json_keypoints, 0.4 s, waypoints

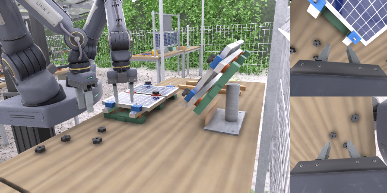R 290 -222 131, 0 1 -100, -86 51 0, 48. L 374 -74 112, 0 1 -100, 93 37 1, 48. Base. Camera 671 -834 362, -26 92 -29, 97 25 -5
{"right": {"points": [289.7, -222.9, 251.0, 319.0, -239.7, 131.0, 261.0, -204.9, 131.0]}, "left": {"points": [373.8, -75.0, 231.8, 405.7, -61.9, 112.0, 342.9, -86.9, 111.6]}, "base": [0.0, 0.0, 0.000]}

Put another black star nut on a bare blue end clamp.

{"right": {"points": [250.3, -309.2, 235.6, 284.1, -310.0, 115.6, 216.5, -308.4, 115.6]}, "left": {"points": [375.4, -157.4, 204.7, 403.1, -137.0, 84.8, 348.9, -177.4, 84.6]}, "base": [0.1, 0.2, 0.000]}
